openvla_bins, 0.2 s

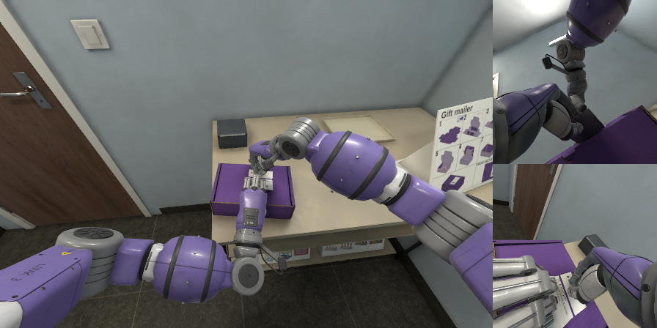R 40 23 605, -1 69 72, -56 -60 57, 4, tips 16 39 123, 21 58 124, 5 59 124, -12 61 122. L 35 62 539, 10 -39 92, -4 92 40, 7, tips 16 -37 123, 21 -59 125, 6 -59 124, -11 -53 119. Base. Camera 1358, 0 -70 -72

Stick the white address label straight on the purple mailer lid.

128 129 128 128 128 128 36 127 123 129 128 132 129 127 130 129 128 128 128 128 130 124 128 128 128 45 128 131 128 128 128 128 127 127 128 127 125 128 128 128 128
